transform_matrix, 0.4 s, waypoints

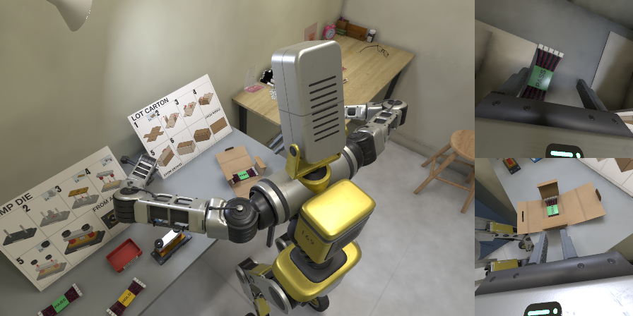R 360 -162 110, 13 75 -65, 99 -17 0, 26. L 591 363 20, 46 17 -87, 35 -94 0, 96. Base. Camera -273 435 991, 57 -37 -74, -56 -83 -1
right matrix: 0.107 0.986 0.131 0.360 0.636 -0.169 0.753 -0.162 0.764 0.002 -0.645 0.110; gripper: 0.026
left matrix: 0.814 0.352 0.461 0.591 0.306 -0.936 0.174 0.363 0.493 -0.001 -0.870 0.020; gripper: 0.096
base: 0.000 0.000 0.000

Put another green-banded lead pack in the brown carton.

right matrix: 0.107 0.986 0.131 0.360 0.636 -0.169 0.753 -0.162 0.764 0.002 -0.645 0.111
left matrix: 0.824 0.314 0.472 0.592 0.274 -0.949 0.153 0.358 0.497 0.004 -0.868 0.017
